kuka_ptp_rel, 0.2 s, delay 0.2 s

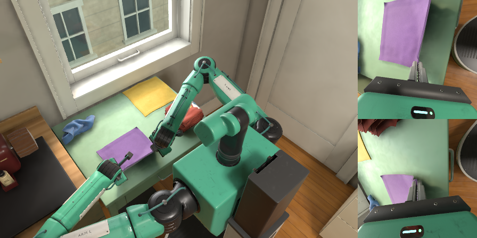R joints 100 9 -106 123 70 -88 27, 434 25 812, 42 -9 -90, -91 -1 -42, 3. L joints 91 75 -103 142 -116 55 -21, 436 232 814, 40 -34 -85, -91 0 -42, 3. Torso joints 488. Base. Camera -249 470 1912, 51 -44 -74, -64 -77 1

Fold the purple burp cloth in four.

R: PTP_REL {A1 0.15, A2 2.16, A3 2.81, A4 -3.02, A5 6.07, A6 1.12, A7 -5.99}
R: GRIP(0.0)
L: PTP_REL {A1 2.14, A2 -1.56, A3 1.70, A4 -3.27, A5 9.32, A6 2.44, A7 -3.50}
L: GRIP(0.0)
